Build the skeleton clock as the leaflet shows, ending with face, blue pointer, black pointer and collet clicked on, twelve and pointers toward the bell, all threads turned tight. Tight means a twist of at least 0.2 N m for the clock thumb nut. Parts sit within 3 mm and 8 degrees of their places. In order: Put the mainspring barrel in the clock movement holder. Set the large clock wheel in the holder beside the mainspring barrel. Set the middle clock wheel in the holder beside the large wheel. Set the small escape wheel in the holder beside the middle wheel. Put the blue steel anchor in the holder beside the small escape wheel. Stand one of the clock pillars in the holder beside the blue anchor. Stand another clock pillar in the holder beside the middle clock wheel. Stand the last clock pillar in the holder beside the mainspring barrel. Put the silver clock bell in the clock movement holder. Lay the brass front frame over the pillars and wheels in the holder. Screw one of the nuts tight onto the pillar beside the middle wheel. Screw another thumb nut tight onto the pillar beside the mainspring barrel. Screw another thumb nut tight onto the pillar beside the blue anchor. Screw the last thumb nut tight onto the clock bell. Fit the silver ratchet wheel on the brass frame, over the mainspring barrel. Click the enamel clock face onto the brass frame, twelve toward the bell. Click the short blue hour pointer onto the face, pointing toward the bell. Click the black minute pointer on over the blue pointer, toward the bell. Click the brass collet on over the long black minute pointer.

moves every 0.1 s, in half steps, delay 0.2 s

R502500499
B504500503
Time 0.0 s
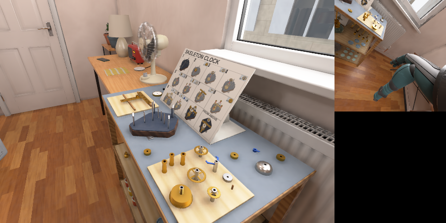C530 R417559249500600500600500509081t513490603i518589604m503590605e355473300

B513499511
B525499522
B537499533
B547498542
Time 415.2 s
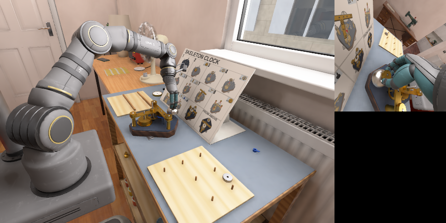C530 R506582411500600500511500401019t512522604i520555605m505553605e447517383

R500500500500448500500t500498500i500502500m500503500
R500498500500418500500t500497500i500503500m500503500
R502498499500392500500t500498500m500503500
R502498499500374500500i500501500m500501500
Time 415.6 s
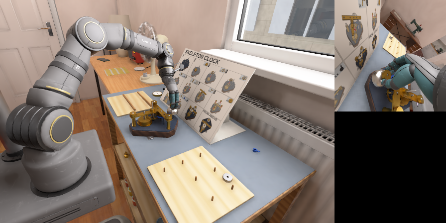C530 R507582411500600500529500404024t512520604i520558605m505556606e445514381

R499500498500366500500m500503500
R499500498500364500500
R497500499500364500500i500501500
R497500499500364500500
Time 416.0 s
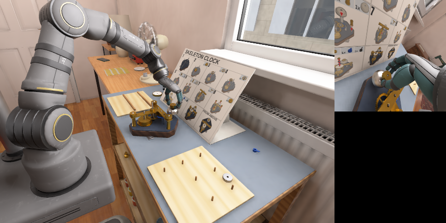C530 R507581411500600500584500445027t512519604i520559605m505559606e438503371

R497500499500368500500
R499498498500384500500
R502498499502404499500
R503498498502420499500
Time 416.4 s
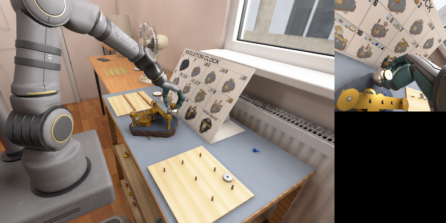C530 R506582411499600499598501519029t512519604i520560605m505560606e436495355

R505498497502426499500e527496464
R505498497502428499500
R506496499502428499500
R504496500503428501500e543506471
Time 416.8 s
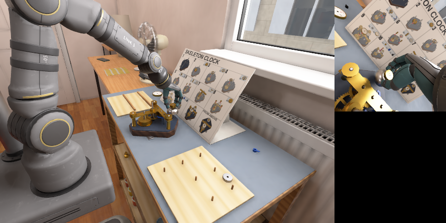C530 R506582411500600499579501562029t512519604i520560605m505560606e439493347

R504496502503418501500
R502496503503398501500
R502496503504378502500
R502496503504368502500
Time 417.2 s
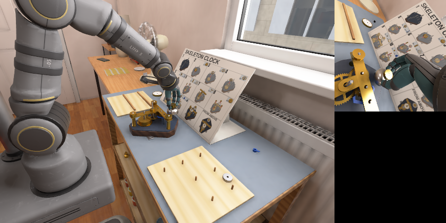C530 R506582410500600498546501589029t512519604i520560605m505560606e445494343

R503496501504364502500
R502498499502364503500
R501500497501364502500
R502502496498364501500t501500500
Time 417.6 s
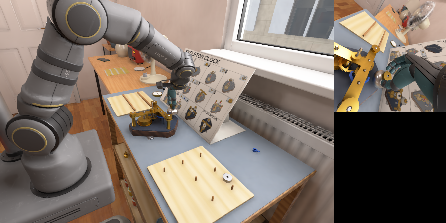C530 R506581411501600500474500597029t512519604i520560605m505560606e460499341

R502502496498364501500
R502502496498364501500
R501502497498364501500m501500500
R501502497497364499500
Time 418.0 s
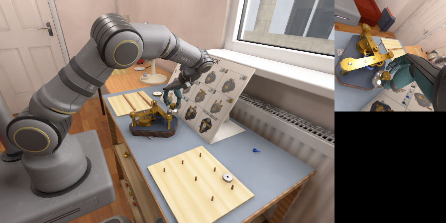C530 R507581411501600501414500551029t513519604i520560605m505560606e475512346

R499502498496388500500
R499500498496430500500
hold
hold
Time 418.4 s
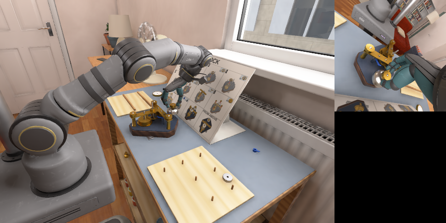C530 R507581411500600501402500482029t513519604i520560605m506560606e480525359

hold
R502500499
hold
hold
Rt500502500i500498500m500497500
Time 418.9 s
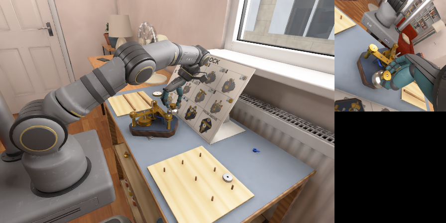C530 R507581411500600500403500474029t513519604i520560605m506560606e480527362

R499500498500502500500t500504500i500495500m500494500
R499500498500504500500
R502500499500506500500t500504500i500495500m500494499
R502500499500506500500t500499500i500495500m500494500
R502500499500510500500i500495500m500499500
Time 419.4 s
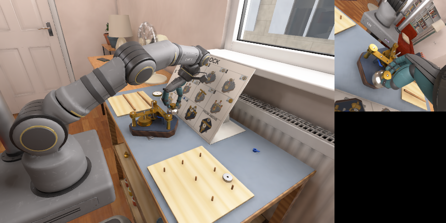C530 R507582411500600500403500475023t513521604i520556605m506556606e480527362

R502500499500528500500t500503499i499499499m499498499
R502500499500552500500t501509498i499498499m499497498
R502500499500584500500t501512497i498496498m499495497
R501498497502610499500i499495499m500495498
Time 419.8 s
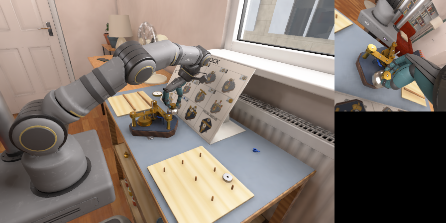C530 R506582411500600500402500481021t513520604i521554606m506554606e480527361

R499498498503626501500t502510498
R499498498501634502500i499494499
R499498498501636502500
R499498498501638502500i499496499
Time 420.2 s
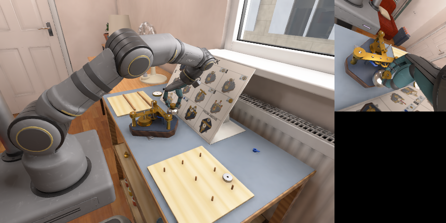C530 R507582411501600500406501535018t512522604i520554605m505553605e478518351

R501498497500638500500
R500498496500638500500
R498498497500638500500
R498498497502634499500
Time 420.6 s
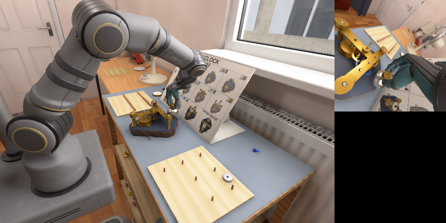C530 R507582411500600500457500590018t511522604i520553605m505552605e467504341

R498498497502620499500
R498500497502602499500
R498500497502588499500
R497498499502580499500t504508498i499494498
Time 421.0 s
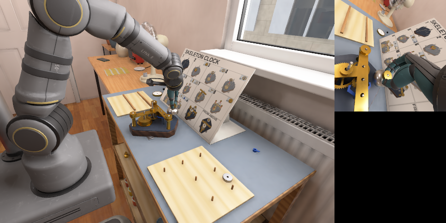C530 R507582411500600499531501595018t511523604i520554605m505553605e451495341

R496498500502576499500e455494530
R497498502502574499500
R497498502500574500500e464500537
R498498501500586500500
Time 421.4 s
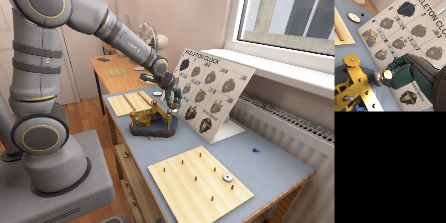C530 R507582411499600499571501570018t512524604i520555605m505554605e442493345

R498498501499602498500
R500498500500618496500
R501496502499628494500
R501496502498634497500
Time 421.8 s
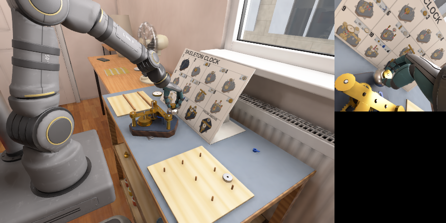C530 R507582411498600500595502530018t512524604i520555605m505555605e437494351

R499498503498636497500
R498498501499636498500
R498498501499636498500
R498498501500636500500
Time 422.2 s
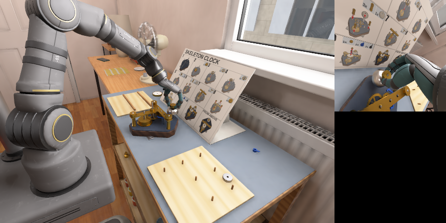C530 R507582411499600501591501458018t512523604i520554605m505553605e437499365

R498498501498636501500
R498498501498610501500
R498498501498568501500
hold
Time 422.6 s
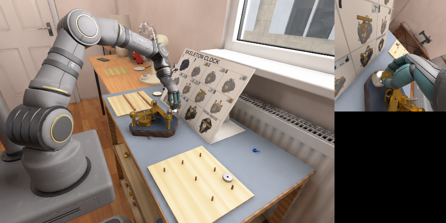C530 R507582411501600501535501406018t512523604i520554605m505553605e443511379

hold
hold
Rt501509498
Rt500506499i500496499m500497499
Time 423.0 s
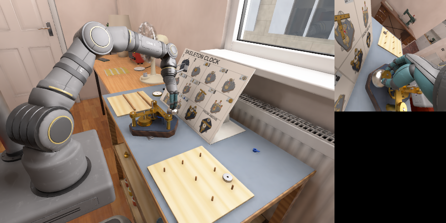C530 R507582411500600500506500400018t513523604i520554605m505553605e448517383

R500498500500498500500t500502500i500499500m500499500
R502498499500496500500t500499500i500501500m500501500
R502498499500494500500t500498500m500501500
R502498499500488500500t500498500i499502500m500502500
R502498499500470500500t500497500i500502500m500502500
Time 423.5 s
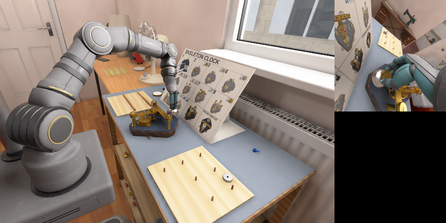C530 R507582411500600500507500400021t513522604i520556606m505554606e448517383

R502498499500446500500i500503500m500503500
R502498499500414500500
R499498498500388500500
R499500498500370500500m500502500
